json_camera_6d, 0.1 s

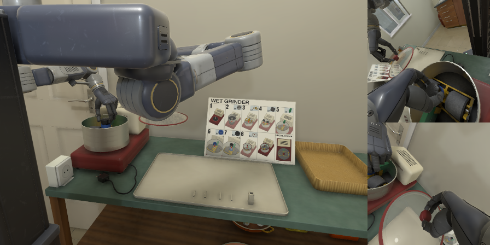R -86 -64 1008, -1 95 32, -8 -32 94, 24, tips 14 27 124, 23 66 125, 6 66 124, -10 43 56, -22 42 51. L -347 -16 1081, 0 94 34, -82 -19 54, 25, tips 42 -28 121, 21 -75 125, 3 -60 124, -11 -43 55, -22 -42 51. Base. Camera 542, 1 -95 -32
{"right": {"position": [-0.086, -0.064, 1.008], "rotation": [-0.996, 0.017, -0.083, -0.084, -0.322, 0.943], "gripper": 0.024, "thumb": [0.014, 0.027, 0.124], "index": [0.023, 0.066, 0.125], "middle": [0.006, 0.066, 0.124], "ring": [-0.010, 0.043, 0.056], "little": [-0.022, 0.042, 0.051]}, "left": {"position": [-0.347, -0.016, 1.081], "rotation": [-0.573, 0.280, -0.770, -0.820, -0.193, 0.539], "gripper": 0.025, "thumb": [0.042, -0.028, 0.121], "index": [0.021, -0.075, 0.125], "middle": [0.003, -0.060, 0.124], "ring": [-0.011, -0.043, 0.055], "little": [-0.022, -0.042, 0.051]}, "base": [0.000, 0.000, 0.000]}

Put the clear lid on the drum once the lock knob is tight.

{"right": {"position": [-0.087, -0.065, 1.005], "rotation": [-0.996, 0.018, -0.082, -0.084, -0.323, 0.943], "gripper": 0.009, "thumb": [0.018, 0.055, 0.114], "index": [0.021, 0.050, 0.120], "middle": [0.006, 0.053, 0.119], "ring": [-0.010, 0.043, 0.056], "little": [-0.021, 0.042, 0.052]}, "left": {"position": [-0.351, -0.015, 1.072], "rotation": [-0.587, 0.256, -0.768, -0.810, -0.200, 0.552], "gripper": 0.042, "thumb": [0.039, -0.016, 0.123], "index": [0.022, -0.083, 0.125], "middle": [0.004, -0.075, 0.125], "ring": [-0.011, -0.041, 0.057], "little": [-0.022, -0.041, 0.053]}, "base": [0.000, 0.000, 0.000]}
